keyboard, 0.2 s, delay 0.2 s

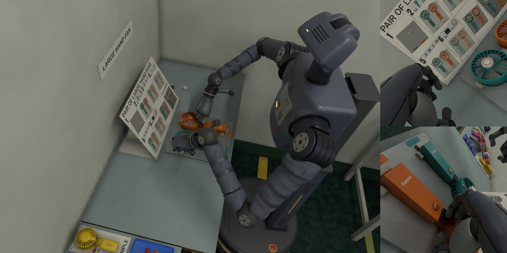R 126 1139 1002, -22 97 0, -22 -5 -98, 17, tips 17 24 106, 18 68 104, 7 44 74, -10 41 64, -22 40 58. L 31 1031 736, -3 100 3, 82 4 -57, 21, tips 17 -22 107, 17 -72 108, 6 -43 74, -10 -40 66, -21 -39 60. Base. Camera 1169, 4 76 64, 100 -6 0

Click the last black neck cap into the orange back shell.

R> r8 z2 index -1 2 2 ring 0 -1 1 little 1 -1 1
